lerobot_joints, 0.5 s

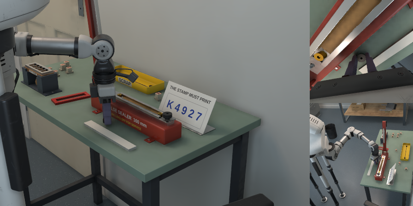R joints -54 96 92 116 84 85 -8, 677 -36 19, 0 -1 -100, -81 -58 1, 25. Torso joints 526. Base. Camera -391 -657 609, 84 36 -40, 39 -92 -1
{"j1.pos": -53.8, "j2.pos": 96.4, "j3.pos": 91.5, "j4.pos": 116.4, "j5.pos": 84.5, "j6.pos": 85.5, "j7.pos": -7.9, "grip.pos": 22, "t1.pos": 526.3, "forward.pos": 0.0, "left.pos": 0.0, "turn_left.pos": 0.0}

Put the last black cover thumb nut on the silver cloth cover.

{"j1.pos": -54.0, "j2.pos": 98.9, "j3.pos": 88.0, "j4.pos": 116.2, "j5.pos": 81.1, "j6.pos": 87.7, "j7.pos": -7.8, "grip.pos": 19, "t1.pos": 526.4, "forward.pos": -0.1, "left.pos": 0.0, "turn_left.pos": 0.0}
